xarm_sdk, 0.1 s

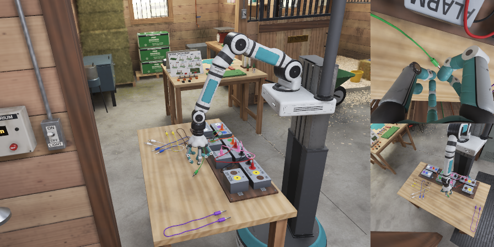R 579 169 64, 6 12 -99, 48 87 14, 30, tips 0 0 134, 26 -8 108, 20 28 147, -20 28 147, -26 -8 108. Base. Camera 642 1468 891, -1 -91 -42, -100 3 -5
arm.set_servo_cartesian([579.1, 169.0, 64.0, 172.2, 0.0, 151.2])
arm.set_gripper_position(160)
arm.move_thumb(0.0, 0.4, 134.4)
arm.move_index(25.9, -8.2, 108.2)
arm.move_middle(20.0, 27.6, 146.7)
arm.move_ring(-19.9, 27.8, 146.7)
arm.move_little(-25.9, -8.3, 108.2)
base.move(0.0, 0.0, 0.0)

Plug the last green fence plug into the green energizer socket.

arm.set_servo_cartesian([579.0, 168.7, 64.2, 172.2, 0.0, 151.2])
arm.set_gripper_position(228)
arm.move_thumb(0.0, 21.0, 114.1)
arm.move_index(25.7, -8.1, 108.4)
arm.move_middle(20.1, 27.8, 146.7)
arm.move_ring(-19.9, 28.3, 146.7)
arm.move_little(-26.0, -8.2, 108.1)
